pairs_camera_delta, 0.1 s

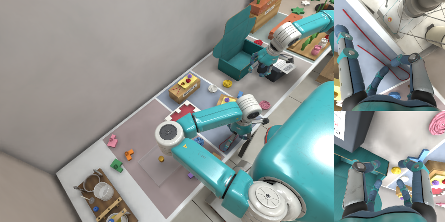R 421 -199 917, -9 37 92, -89 37 -24, 56, tips 0 -35 123, 34 0 123, 0 34 123, -34 0 123. L 307 105 852, 12 55 82, 71 53 -46, 11, tips 0 13 111, 94 0 110, 0 -11 111, -94 0 111. Base. Camera 822, -12 -55 -82

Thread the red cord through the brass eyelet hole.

R: position x=+0 y=+0 z=+0 grip=+1 thumb thumb_x=+0 thumb_y=+0 thumb_z=+0 index index_x=+0 index_y=+0 index_z=+0 middle middle_x=+0 middle_y=+0 middle_z=+0 ring ring_x=-1 ring_y=+0 ring_z=+0 | L: position x=+1 y=+9 z=+13 rotation rx=+0.0 ry=+0.3 rz=+0.4 grip=+1 thumb thumb_x=+0 thumb_y=+0 thumb_z=+0 index index_x=+2 index_y=+0 index_z=-2 middle middle_x=+0 middle_y=-1 middle_z=+1 ring ring_x=-3 ring_y=+0 ring_z=-3
